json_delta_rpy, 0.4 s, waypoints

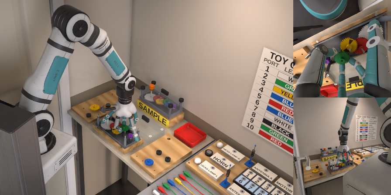R 468 -138 868, 0 -1 -100, 99 -13 0, 35, tips 0 -25 146, 98 -32 141, 15 21 146, -16 22 146, -95 -31 143. Base. Camera -640 -737 1928, 75 34 -58, 45 -89 7

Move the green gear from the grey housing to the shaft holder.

{"arm": {"position": {"x": -11.9, "y": -15.7, "z": 39.4}, "rotation": {"roll": 0.4, "pitch": 0.2, "yaw": 3.0}, "grip": 0.13, "thumb": {"thumb_x": 0.0, "thumb_y": 8.2, "thumb_z": -3.8}, "index": {"index_x": -1.1, "index_y": 0.1, "index_z": 0.7}, "middle": {"middle_x": -3.9, "middle_y": -7.0, "middle_z": -3.0}, "ring": {"ring_x": 3.7, "ring_y": -4.9, "ring_z": -2.7}, "little": {"little_x": -4.3, "little_y": -1.5, "little_z": -3.4}}}
